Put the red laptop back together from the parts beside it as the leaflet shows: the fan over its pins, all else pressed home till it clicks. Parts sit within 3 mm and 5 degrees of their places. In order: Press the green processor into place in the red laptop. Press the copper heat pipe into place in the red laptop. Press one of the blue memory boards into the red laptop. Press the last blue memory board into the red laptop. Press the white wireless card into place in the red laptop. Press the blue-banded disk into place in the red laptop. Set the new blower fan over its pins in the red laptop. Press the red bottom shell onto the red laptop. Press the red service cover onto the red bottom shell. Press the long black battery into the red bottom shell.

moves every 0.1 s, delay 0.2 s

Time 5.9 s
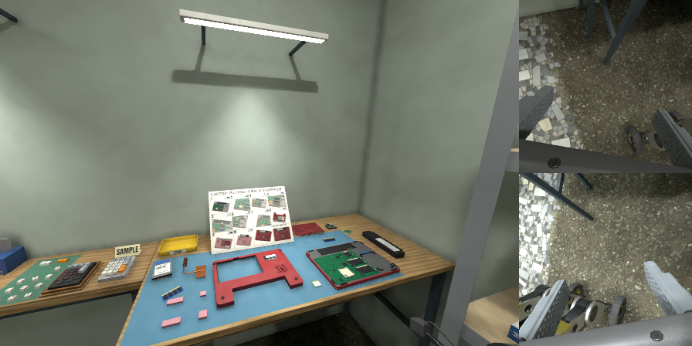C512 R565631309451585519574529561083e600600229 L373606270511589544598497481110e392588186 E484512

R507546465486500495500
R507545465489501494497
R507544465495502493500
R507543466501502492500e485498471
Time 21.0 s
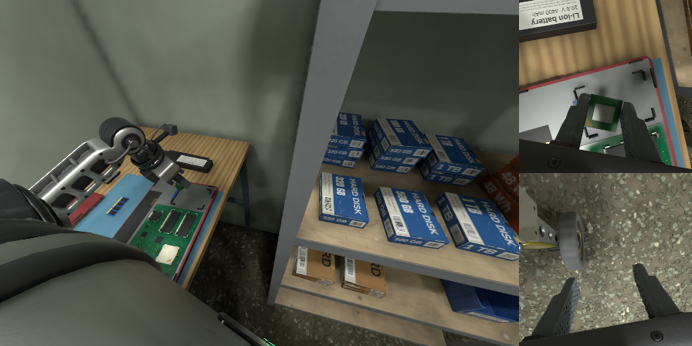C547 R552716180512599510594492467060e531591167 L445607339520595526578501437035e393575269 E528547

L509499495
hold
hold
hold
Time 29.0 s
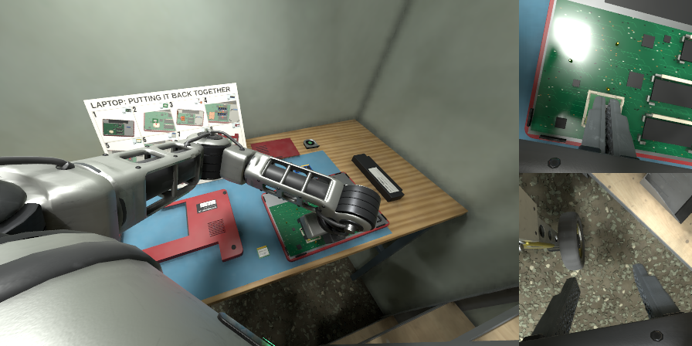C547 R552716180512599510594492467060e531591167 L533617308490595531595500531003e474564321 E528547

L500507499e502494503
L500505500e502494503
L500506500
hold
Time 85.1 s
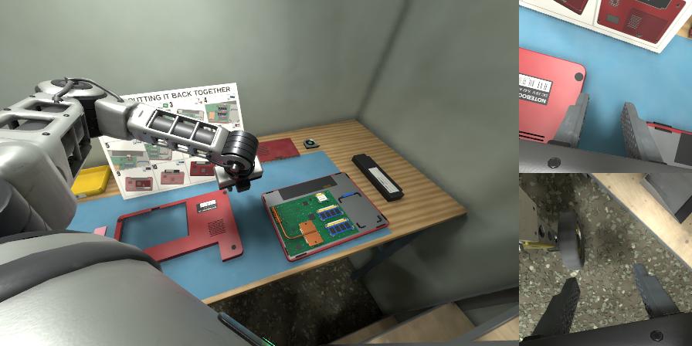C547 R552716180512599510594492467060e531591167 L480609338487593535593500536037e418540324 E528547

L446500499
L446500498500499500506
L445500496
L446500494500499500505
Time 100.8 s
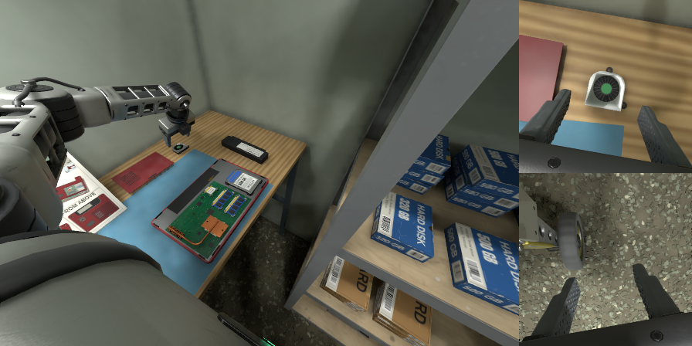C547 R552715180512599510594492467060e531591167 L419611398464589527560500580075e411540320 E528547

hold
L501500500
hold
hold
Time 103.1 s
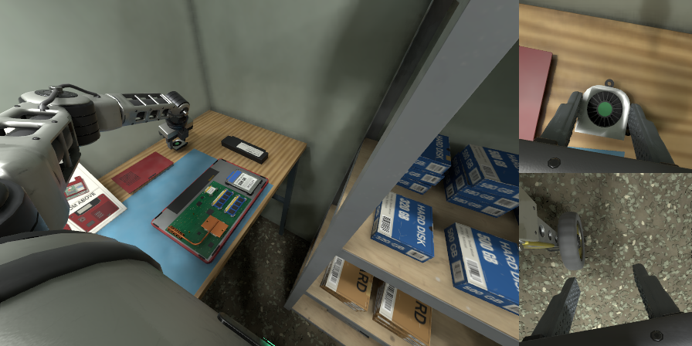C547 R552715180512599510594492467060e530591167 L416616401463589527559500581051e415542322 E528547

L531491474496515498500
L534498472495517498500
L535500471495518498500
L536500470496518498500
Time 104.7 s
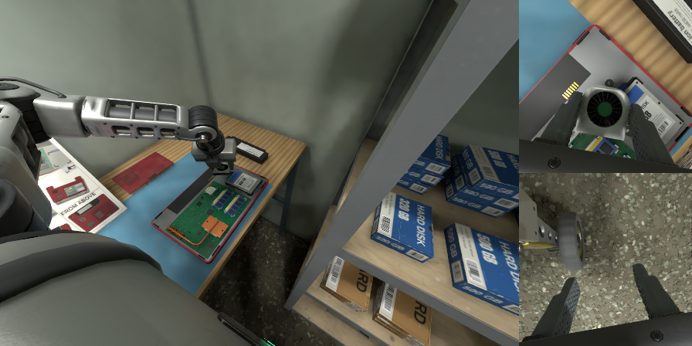C547 R552716180512599510594492467060e531591167 L472607354502594534600499496051e404537315 E528547

L536499470503518499500
L536499470503518498500
L535499470504518499500
L535499471504518499500
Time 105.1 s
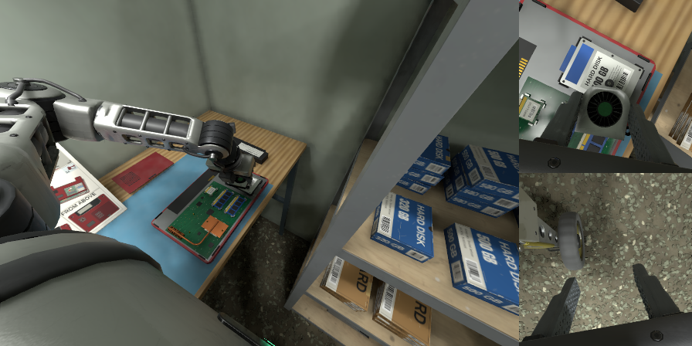C547 R552716180512599510594492467060e531591167 L488607341514593535595498468051e410539319 E528547

L535499471504518499500
L533499472505517498500e527505512
L520499482503510499500e518502508
L507499495
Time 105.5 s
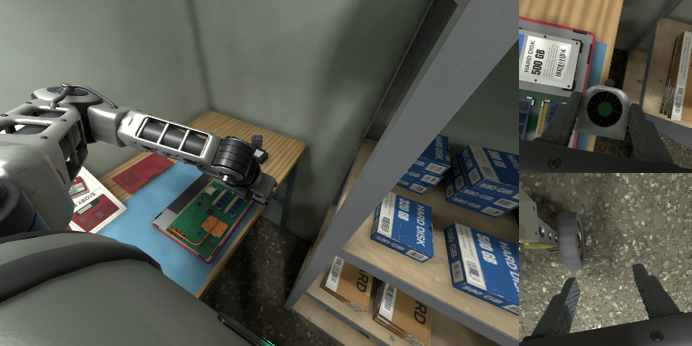C547 R552716180512599510594492467060e531591167 L503606328525590535583499444051e420543324 E528547

hold
hold
B500500501
B500500506
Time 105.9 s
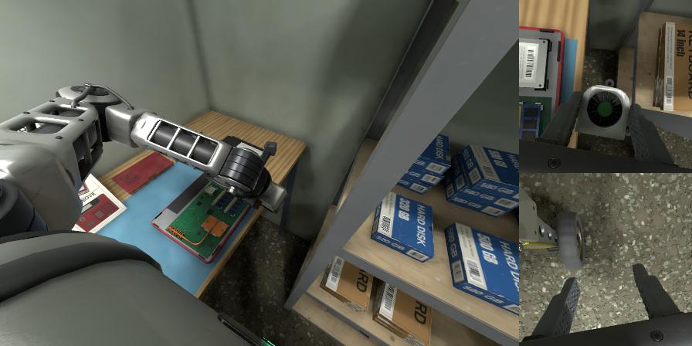C547 R553715180512599510594492467060e530591167 L508606324529589535577500437051e425544326 E528547

B500500515
B500500526
L499500500 B500500536
B500500546
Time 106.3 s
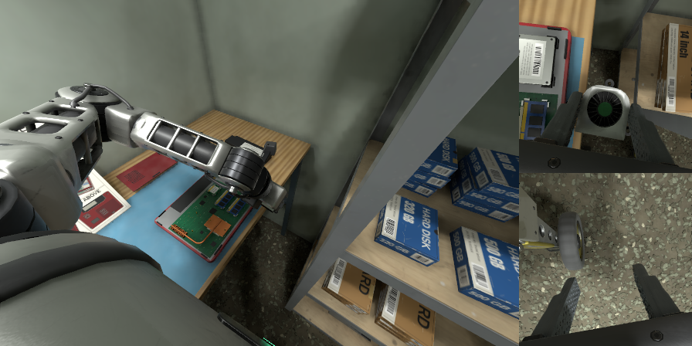C547 R552715180512599510594492467060e530591167 L508606324529589535577500437051e426544327 E528547

B500500555
R501500501 B500500562
B500500568
L499500500 B500500573
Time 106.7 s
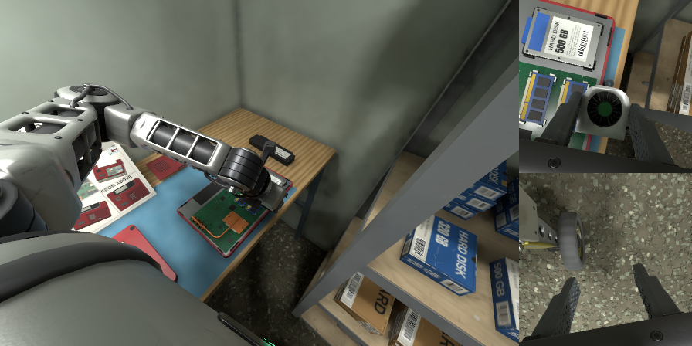C547 R552715180512599510594492467060e529591166 L508606324529589535577500437051e427544328 E528547

B500500577
B500500579
B500500579
B500500577
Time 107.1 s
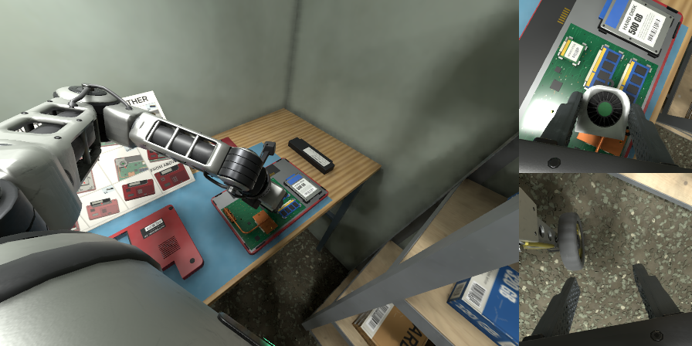C547 R553715180512599510594492467060e529591166 L508606324529589535577500437051e428544328 E528547

B500500574
B500500570
B500500565
B500500558
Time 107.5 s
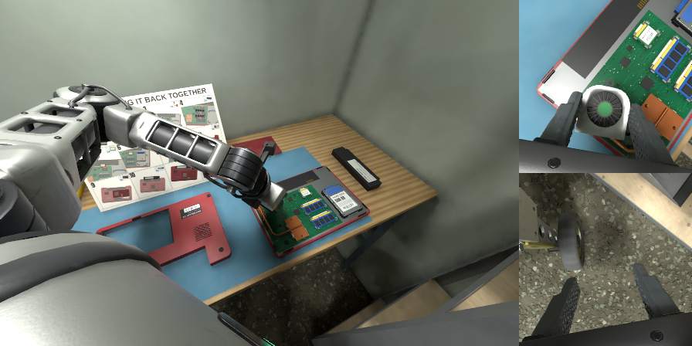C547 R553715180512599510594492467060e529591166 L508606324529589535577500437051e427544328 E528547

B500500549
L501500500 B500500540
B500500530
R499500499 B500500520
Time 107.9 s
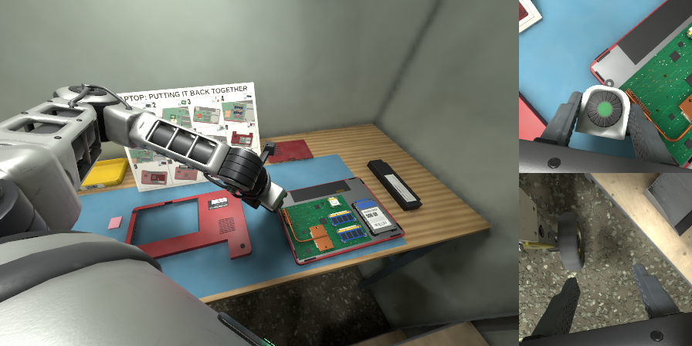C547 R553715180512599510594492467060e530591167 L508606324529589535577500437051e426544327 E528547

B500500509
L501500499
hold
hold
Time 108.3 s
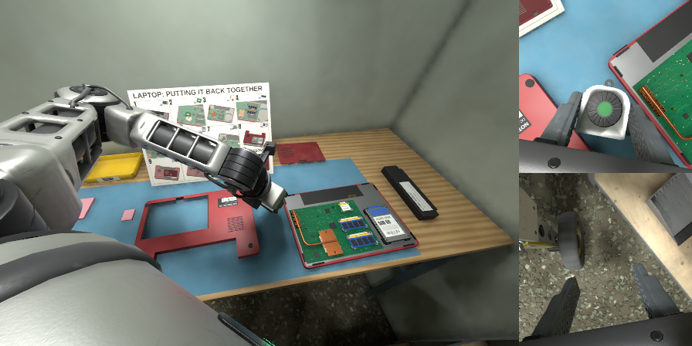C547 R552715180512599510594492467060e530591167 L508606324529589535577500437051e425544326 E528547

hold
L504500499500503500500
L510501498500508501500
L516501497499512501500
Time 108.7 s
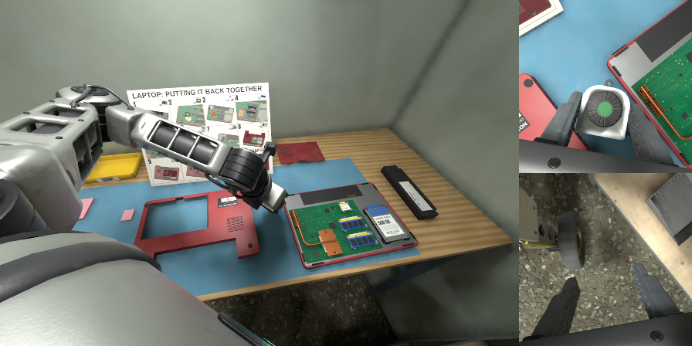C547 R552715180512599510594492467060e531591167 L508606323529589535577500436051e425544326 E528547

L520501496499516501500
L522501495499518501500
L522501495499518500500
L522501495500517500500
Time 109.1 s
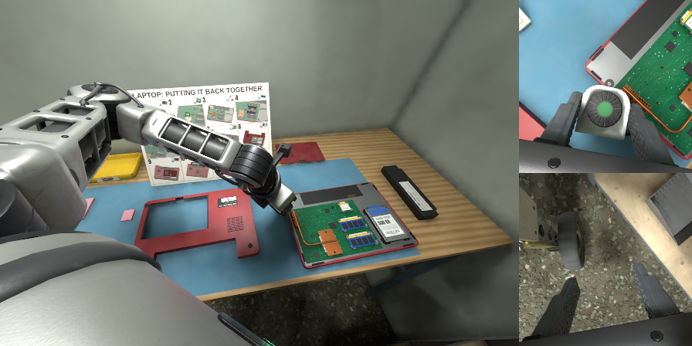C547 R552715180512599510594492467060e530591167 L516607322533590528563501422051e429543328 E528547

L522501495500517499500
L523501495500517499500e515497504
L522502495500517499500e515496504
L522504495501516498500e515499503
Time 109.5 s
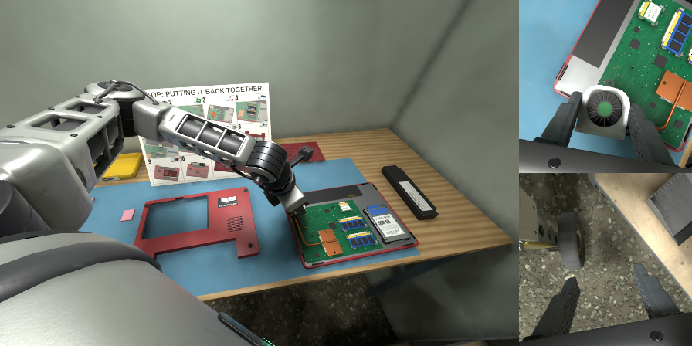C547 R552715180512599510594492467060e530591167 L526607320540590517540500408051e435543330 E528547

L520507496501514498500e515502502
L514515497500509499500e513508500
L508520499e509510499
L503515499
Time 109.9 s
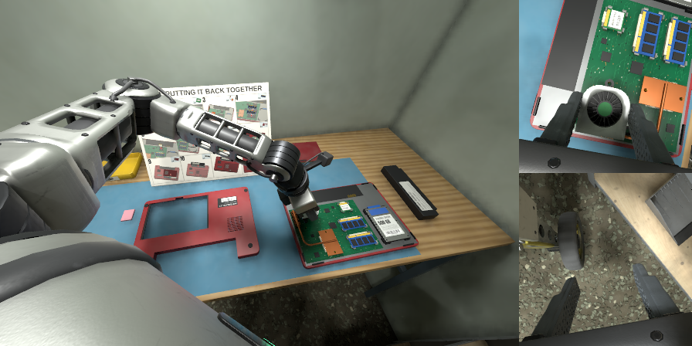C547 R552715180512599510594492467060e530591167 L535610318544589508519500402051e442542331 E528547

hold
hold
hold
hold
hold
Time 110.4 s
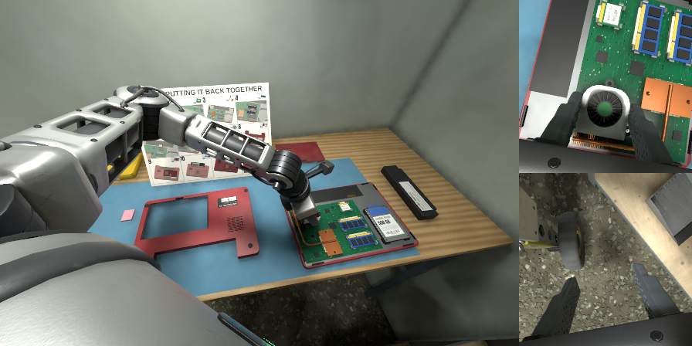C547 R552715180512599510594492467060e530591167 L536615317545589508517500402051e445546331 E528547

L500499501
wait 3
L500504500
L499507500500499500500
L499508500
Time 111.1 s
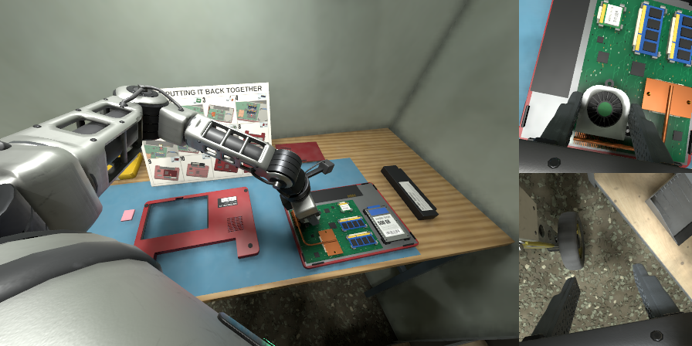C547 R552715180512599510594492467060e531591167 L536615318545589508517500402051e444545331 E528547

L500507500
L500507500
L500506500
L500504500
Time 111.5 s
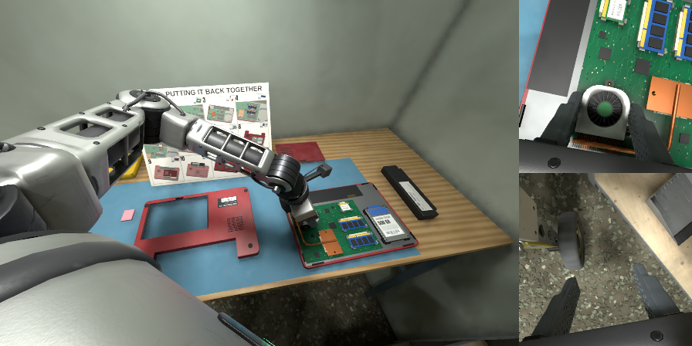C547 R552715180512599510594492467060e531591167 L536618318545589508518500402051e445547330 E528547

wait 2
L500500500
L500500500500500500514
L500500500500500500510
hold
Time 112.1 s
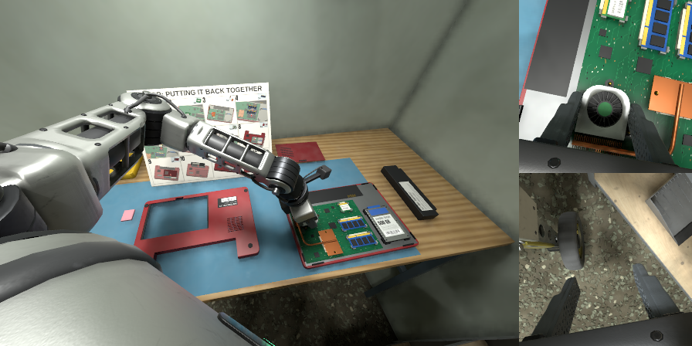C547 R552715180512599510594492467060e530591167 L536619318545589508518500402051e445548330 E528547

hold
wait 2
L500492500
L499484500
L497477500501502501500
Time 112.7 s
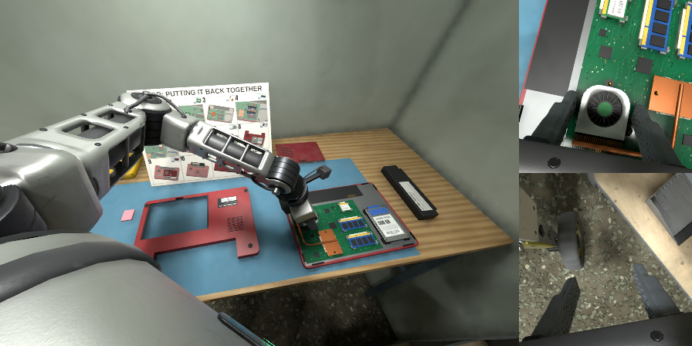C547 R552715180512599510594492467060e530591167 L536619318545589508518500402061e445548330 E528547

L493476499502504502500
L490483498504509503500
L487493498506514505500e496484502
L485499498506516506500e497487501
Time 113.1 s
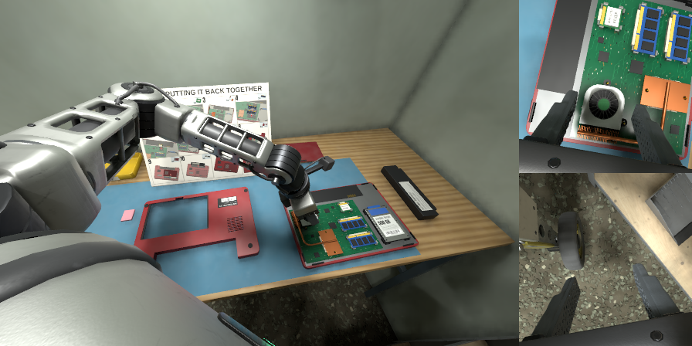C547 R552715180512599510594492467060e530591167 L534611318544590508515502401061e443543331 E528547

L485500497506517506500e496491500
L485501497506517506500e497492500
L485501497506517506500
L486500498505517506500
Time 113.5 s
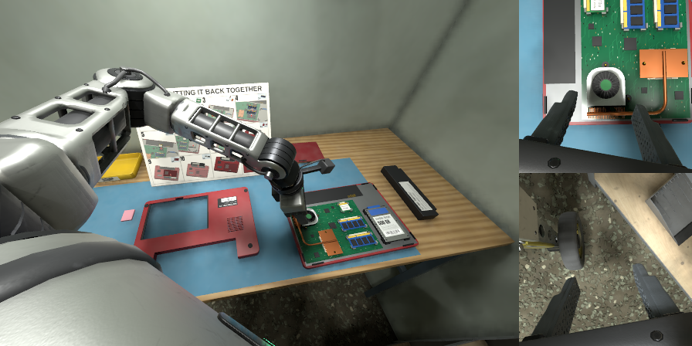C547 R552716180512599510594492467060e531591167 L528609317538592507492511401061e440538331 E528547

L485500497505517507500
L485501497505517506500
L485501497504517506500
L485500498504517506500
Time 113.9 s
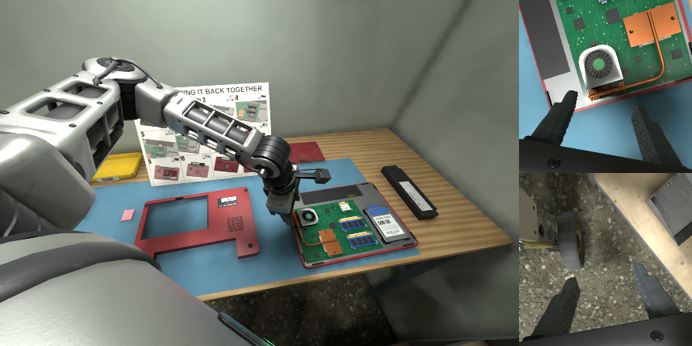C547 R553715180512599510594492467060e530591167 L522609315531595506465517408061e439534331 E528547

L486500497504517506500
L486501497503517506500
L485500498503517506500e497491499
L485500498503518505500e496491499
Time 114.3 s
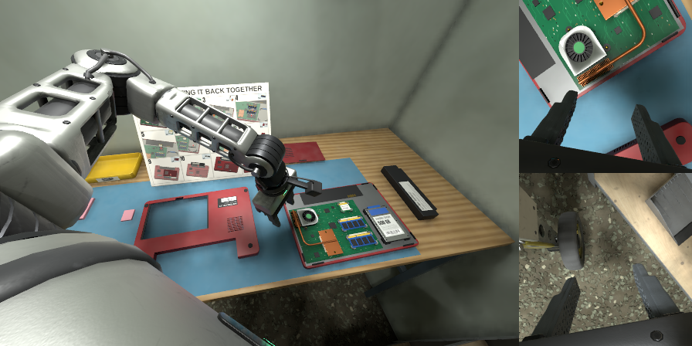C547 R552715180512599510594492467060e530591167 L515609314524597505441519421061e437532331 E528547

L486500497502518505504
L485501497502517506500
L485500498502517506500
L485500497501518505497
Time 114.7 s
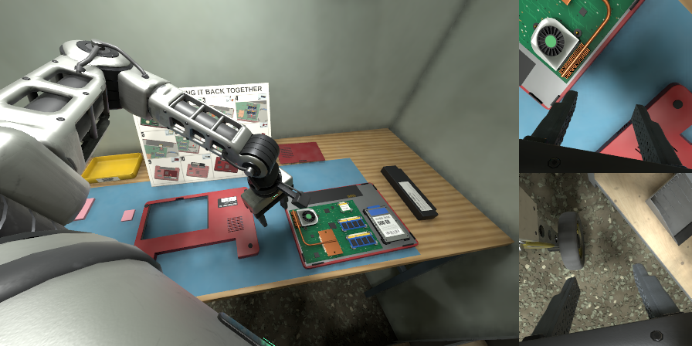C547 R552716180512599510594492467060e531591167 L509609313517598503421516441063e435529331 E528547

L485500497501518505500
L485500497501518505500
L485501497501518505500
L485501497500518505500
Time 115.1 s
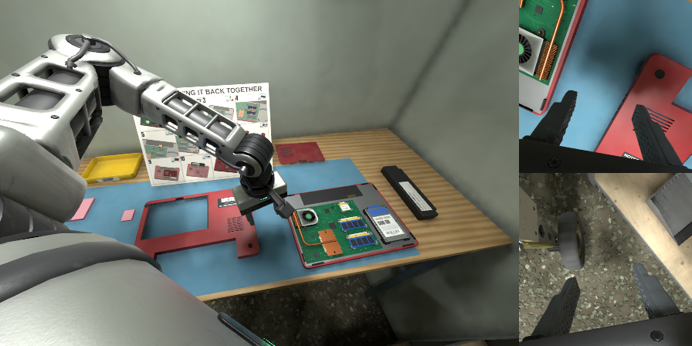C547 R552716180512599510594492467060e531591167 L502609312510599502407510465062e433527330 E528547

L486500498500518505500e497493499
L486500498500518505500e499493499
L485500497499518505500
L485500497499517505500
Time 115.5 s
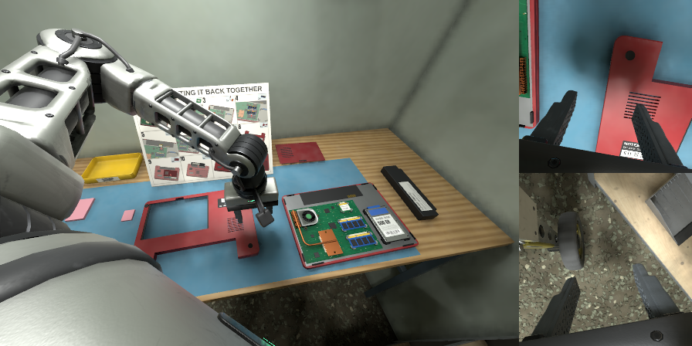C547 R553716180512599510594492467060e531591167 L496609311503600501400503492062e431525330 E528547

L485500497499517505500
L485500497498518505500
L485500498498518505500
L485500498498518505500e493504498
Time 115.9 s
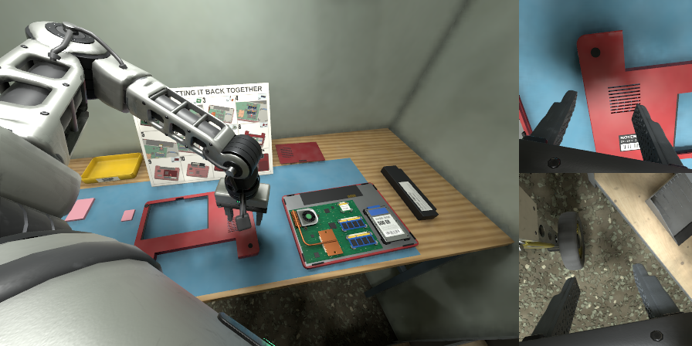C547 R552716180512599510594492467060e531591167 L490610310497600500401497515062e429523329 E528547

L485500497497518505500e492505498
L485500497497518504500e493504497
L486500497497518504500e495500498
L486500497497517504500e495500498
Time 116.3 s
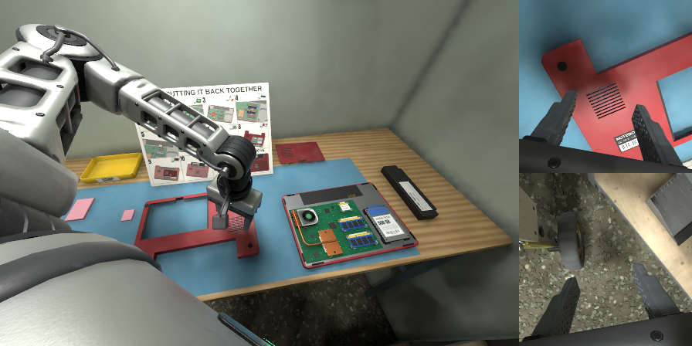C547 R552716180512599510594492467060e531591167 L482609308488599498411490545062e426524328 E528547

L485499497496517505505e492507497
L485500497496518505500
L485500497495518504497
L485499498495517504500
